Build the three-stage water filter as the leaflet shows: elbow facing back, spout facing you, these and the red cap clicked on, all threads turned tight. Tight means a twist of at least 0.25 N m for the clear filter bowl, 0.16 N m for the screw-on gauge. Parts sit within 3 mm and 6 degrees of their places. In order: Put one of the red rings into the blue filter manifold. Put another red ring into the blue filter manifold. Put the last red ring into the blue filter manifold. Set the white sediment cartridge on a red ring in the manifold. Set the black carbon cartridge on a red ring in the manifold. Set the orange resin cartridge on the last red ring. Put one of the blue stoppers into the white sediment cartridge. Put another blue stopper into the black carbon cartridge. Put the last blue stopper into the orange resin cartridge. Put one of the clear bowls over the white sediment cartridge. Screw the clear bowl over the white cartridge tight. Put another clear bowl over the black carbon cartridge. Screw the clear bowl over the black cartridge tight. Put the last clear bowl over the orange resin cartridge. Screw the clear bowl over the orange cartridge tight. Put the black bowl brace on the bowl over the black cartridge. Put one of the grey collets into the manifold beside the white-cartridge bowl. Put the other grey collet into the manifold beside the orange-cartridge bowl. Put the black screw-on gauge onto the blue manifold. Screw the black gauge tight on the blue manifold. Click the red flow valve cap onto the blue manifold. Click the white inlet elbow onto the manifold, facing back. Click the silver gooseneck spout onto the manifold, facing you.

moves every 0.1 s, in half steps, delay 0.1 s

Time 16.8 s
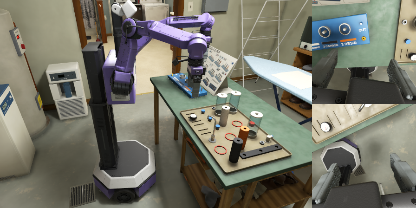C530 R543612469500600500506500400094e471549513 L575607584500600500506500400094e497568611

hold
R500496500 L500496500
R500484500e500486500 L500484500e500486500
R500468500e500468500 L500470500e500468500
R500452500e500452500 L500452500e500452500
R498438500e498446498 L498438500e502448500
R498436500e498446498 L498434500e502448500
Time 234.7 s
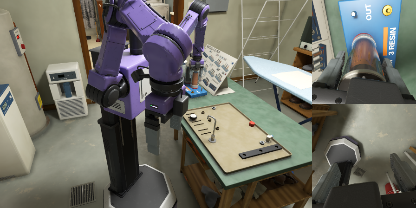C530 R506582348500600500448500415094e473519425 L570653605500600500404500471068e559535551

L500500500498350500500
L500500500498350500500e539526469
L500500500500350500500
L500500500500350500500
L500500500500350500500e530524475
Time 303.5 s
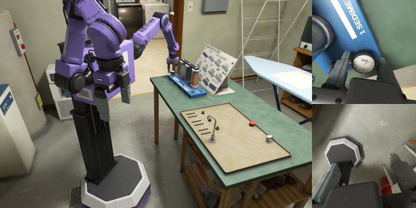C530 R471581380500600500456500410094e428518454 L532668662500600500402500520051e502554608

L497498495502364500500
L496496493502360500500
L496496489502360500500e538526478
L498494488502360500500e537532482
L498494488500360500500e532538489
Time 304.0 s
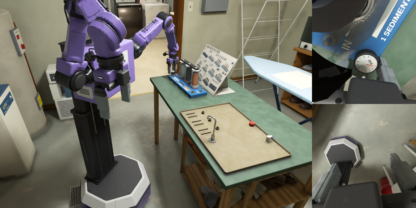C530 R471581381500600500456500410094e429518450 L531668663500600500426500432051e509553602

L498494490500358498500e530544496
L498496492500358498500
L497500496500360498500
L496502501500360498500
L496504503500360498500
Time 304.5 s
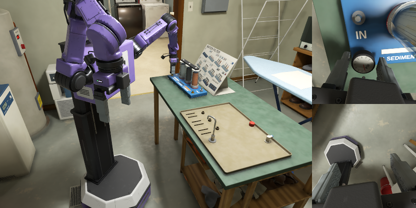C530 R471582379500600500456500410094e430519449 L532667661500600501520501402051e515556596

L496504503500358498500
L496504503500358498500
L495504503498358498500e522538495
L495504503498360498500
L496504503500368498500
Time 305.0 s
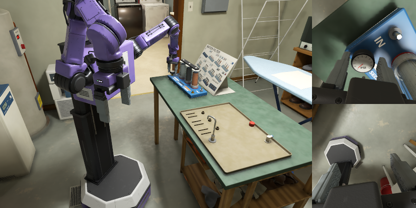C530 R471582379500600500456500410094e429519453 L532667661500600501597500475051e519562594

L496504501500404500500
hold
L496502501500480500500
hold
hold
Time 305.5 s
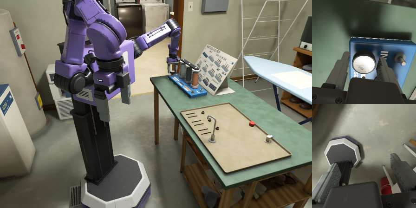C530 R471582379500600500456500410094e428518454 L531668662500600500596500527051e520564594

hold
L498498498500504498486
L498498498500512500500
L498498498500550500500
L498498498502590500500
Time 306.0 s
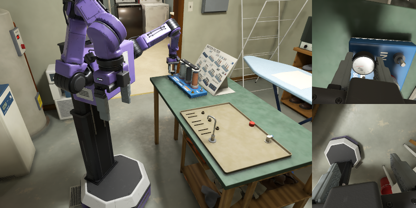C530 R471581380500600500456500410094e428518453 L531668662500600500597500524040e520563594

L498498498500622500500e493498508
L498498498500634500500
L497498496500638500500
L495498497500640500500
L496498499500640500500
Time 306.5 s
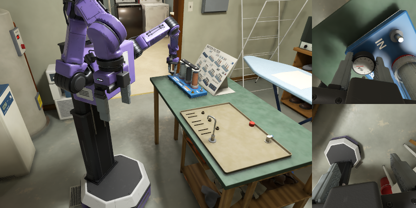C530 R471582380500600500456500410094e429519453 L532668662500600500586500449040e518561596

L496498499500640500500e487498517
L496498499500640500500
L496498499500640500500
L496498499500640500500
L496498499500640500500
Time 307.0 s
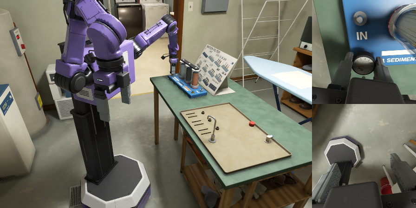C530 R471582380500600500456500410094e429519452 L532668662500600500503500400040e514557599

L494498501500640500500
L494498501500640500500
L494498501500638500500e480500521
L496498501500638500500
L496498501500640500500
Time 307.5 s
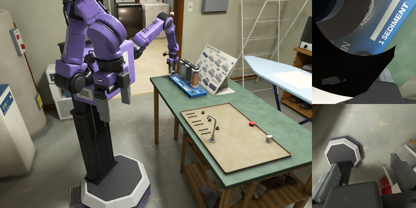C530 R471582379500600500456500410094e429519453 L532668661500600500417500444040e507555604

L496498503500632500500
L496498503500596500500
hold
hold
hold
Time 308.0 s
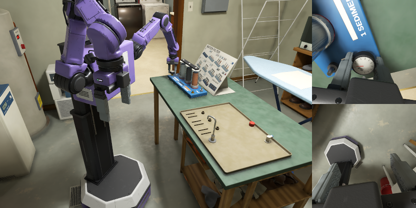C530 R471582380500600500456500410094e428519454 L531668661500600499402500522040e502554608

hold
L498498502502500500500
L496500499500500500500
hold
hold
hold
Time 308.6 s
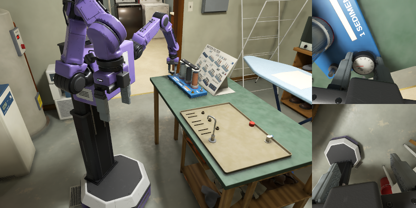C530 R471582380500600500456500410094e428519454 L531668661500600499403500524040e502554608

L496500499500500500500
hold
hold
hold
L498500500502496500511
L498498502502486500500
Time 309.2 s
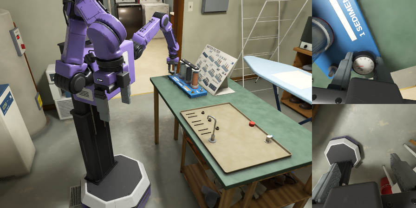C530 R471582380500600500456500410094e428519453 L531668661500600499403500524040e502554608

L498498500502450500500
L498500498502408500500
L497500496502378498500
L497498495500366498500
L496496493500362498500
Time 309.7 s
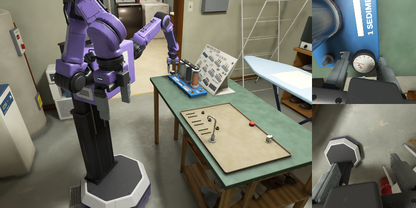C530 R471581381500600500456500410094e429519452 L531668663500600500404500472051e506553604

L498496492500362500500
L498496490500362500500e539536484
L498496490500362500500
L498494490500360500500
L498496492500360500500
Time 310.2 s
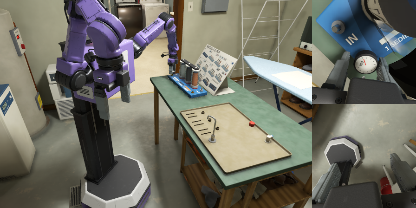C530 R471581381500600500456500410094e430519449 L531668663500600500462500407051e512554599

L497498496500362500500
L498502498500362498500
L496504501500362498500
L496504501500360498500e521544502
L496504501500360498500
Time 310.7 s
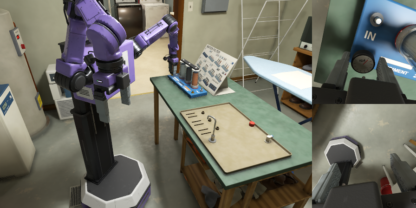C530 R471582379500600500456500410094e429519450 L532667661500600501566500425051e517559595

L496504501500360498500
L496504503500362498500
L496502503500368498500
L496502503500406498500
L496502501500448500500
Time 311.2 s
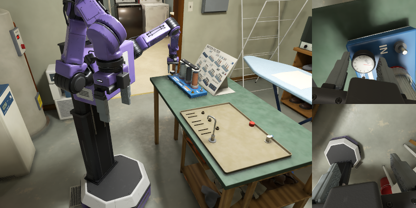C530 R471582379500600500456500410094e429519453 L532668661500600501599500513051e519563594

hold
hold
hold
hold
L496500501500504498486
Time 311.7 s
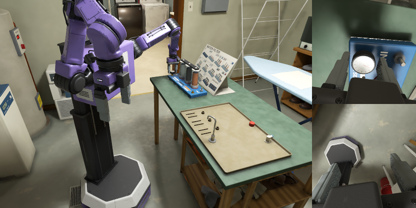C530 R471582380500600500456500410094e428519453 L531668662500600501596500528051e520563594

L498500498500512500500e507510496
L498498498500550500500
L498498498500592500500
L498498498500622500500e494498509
L498498498500636500500
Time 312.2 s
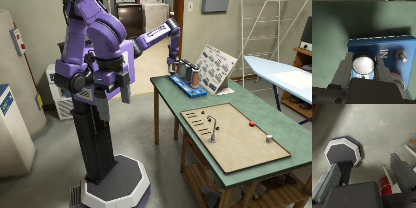C530 R471582380500600500456500410094e429519453 L531668662500600500600500495041e519562595

L497500496500640500500
L495500497500642500500
L496500499500642500500
L496500499500642500500e487500517
L496500499500642500500
